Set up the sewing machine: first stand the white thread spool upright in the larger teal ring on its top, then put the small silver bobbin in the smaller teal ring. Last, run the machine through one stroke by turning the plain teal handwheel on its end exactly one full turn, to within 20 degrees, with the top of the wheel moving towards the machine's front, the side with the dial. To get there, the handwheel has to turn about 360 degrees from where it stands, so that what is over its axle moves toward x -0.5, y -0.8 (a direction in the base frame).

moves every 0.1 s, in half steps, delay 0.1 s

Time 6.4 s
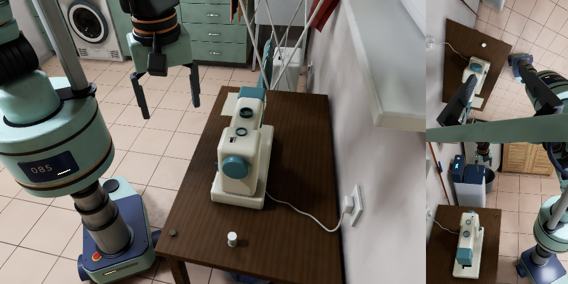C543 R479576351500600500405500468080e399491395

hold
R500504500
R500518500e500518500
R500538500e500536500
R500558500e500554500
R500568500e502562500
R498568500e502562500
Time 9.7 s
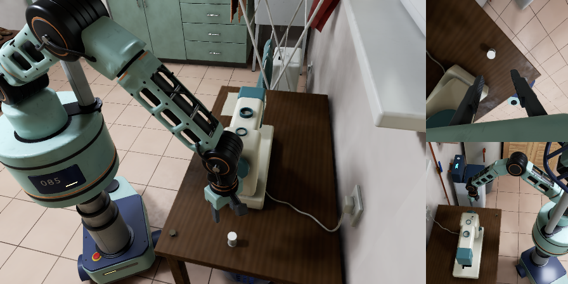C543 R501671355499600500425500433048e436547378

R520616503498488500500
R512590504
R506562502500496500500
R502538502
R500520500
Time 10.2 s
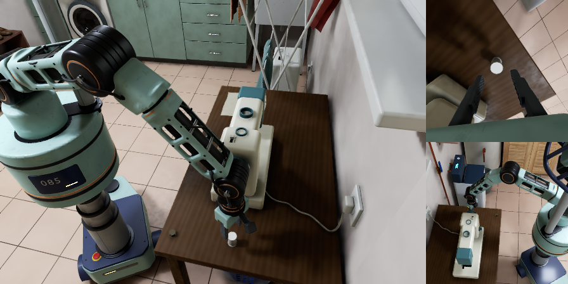C543 R505692356499600500431499428048e443564376

R500510500
hold
hold
hold
R500516500
R500534500
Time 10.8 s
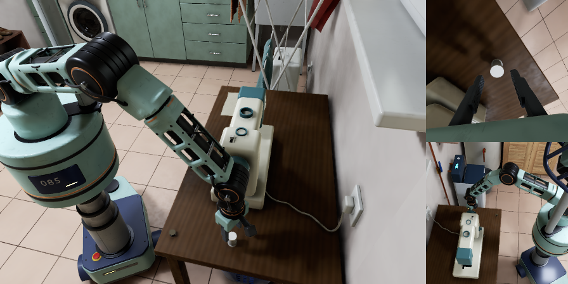C543 R505695356500600500431500427048e443566376

R498552500
R498558502
R498552500
R500542500
R500528500
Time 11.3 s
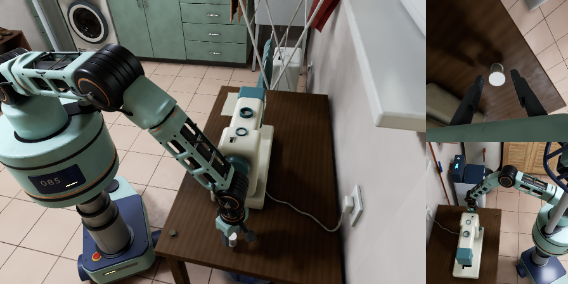C543 R505703356499600500431500427048e445573375

hold
hold
R500500500500500498460
R500498500500500498460
R500498500500500500460
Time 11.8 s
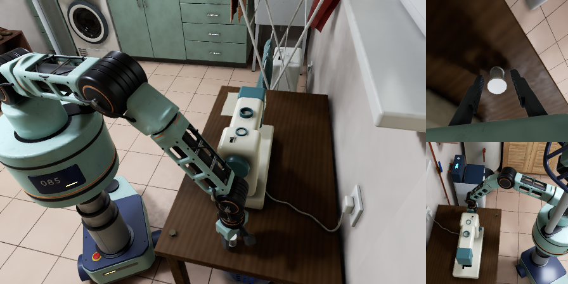C543 R505707356500600500431500427048e446576375

hold
R500498500500500500460
R500500500500500500490
R498500500500500500490
R500500500500500500490
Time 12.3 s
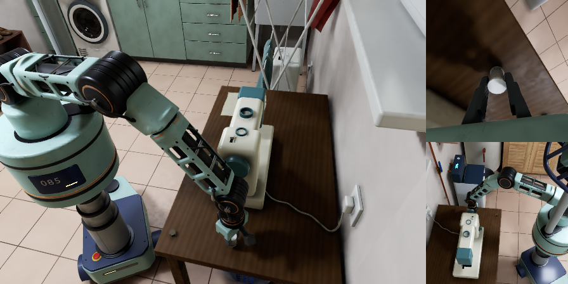C543 R505707356500600500431500427026e446576375

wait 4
R498478502
R500454502
R500416506500498500500
R502386512500494500500
R505364520500492500500
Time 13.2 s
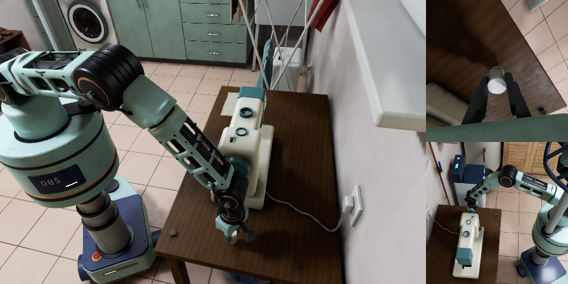C543 R505700356500600500431500427026e445572376

R507352528500488500500
R507346532500488500500
R509344536500486500500
R509344538500486502500
R507344540500486502500
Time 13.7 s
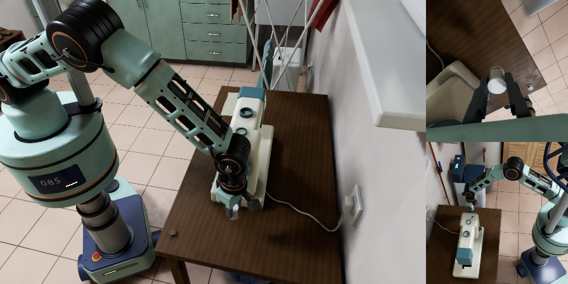C543 R506673361501600500437500422026e439551380

R509346540500486502500e457414527
R509348544500486500500
R512356560500486500500
R516368578500486500500
R521390603500486500500
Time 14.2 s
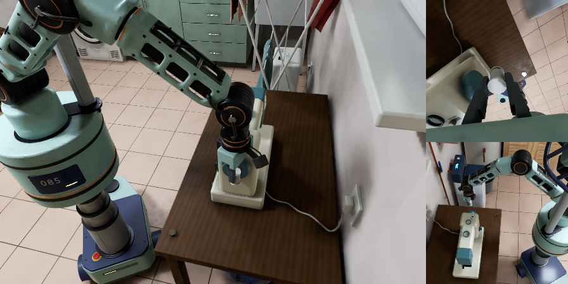C543 R508645369500600500444500417026e431535385

R523416623500486502500
R526442639500486502500
R528460649500486500500
R528472655500486500500
R528476655502486500500
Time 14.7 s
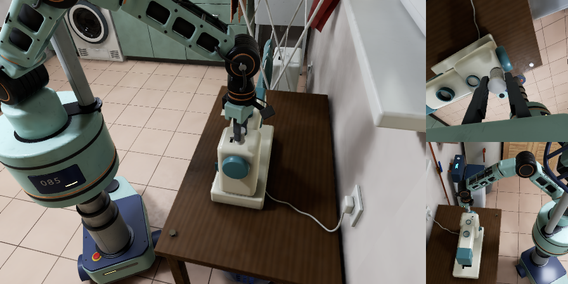C543 R512632390500600500451499413026e429527397

R528480655502486500500
R528482651502488500500
R524488639500490500500
R521494621
R515504590500496500500
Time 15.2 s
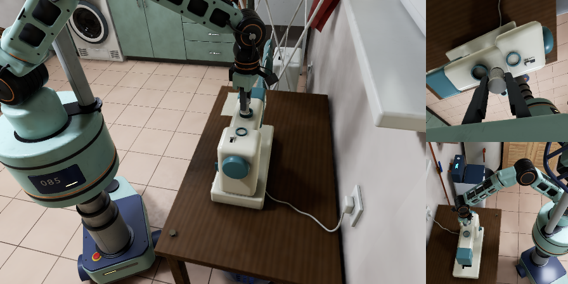C543 R518628420500600500459500409026e433527409

R510512558
R505512530
R502510512
hold
hold
